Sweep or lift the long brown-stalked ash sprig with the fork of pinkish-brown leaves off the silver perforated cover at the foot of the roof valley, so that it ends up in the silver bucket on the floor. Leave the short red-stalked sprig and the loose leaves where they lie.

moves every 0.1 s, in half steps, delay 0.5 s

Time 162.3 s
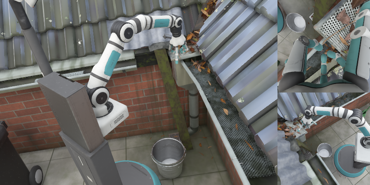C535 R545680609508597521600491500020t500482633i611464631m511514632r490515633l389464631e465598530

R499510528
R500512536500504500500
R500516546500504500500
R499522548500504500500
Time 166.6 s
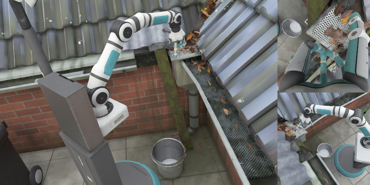C535 R545671616509595530600492495001t500494633i594470643m507508634r494506634l401467640e464597530

R471492404492486504500
R470492394488484505500
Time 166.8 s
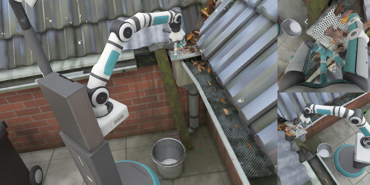C535 R545671615509595530600492496001t500494633i593470643m507508634r494506634l401467640e463596529

R466496392486484505500
R466504394486484503500
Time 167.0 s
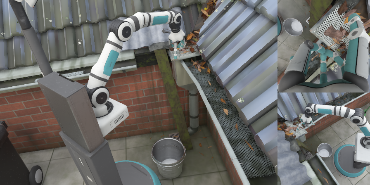C535 R542671607507596528600492500001t500494633i593470643m507508634r494506634l401467640e461594526

R467516396484482501500
R469528400480478499500
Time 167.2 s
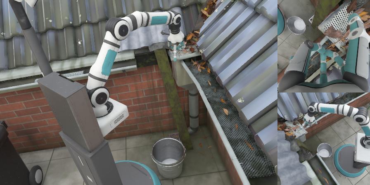C535 R540670599505596526600494504001t500494633i594470643m507508634r494506634l401467640e458589521

R473546408476476497500
R474562419472476495500
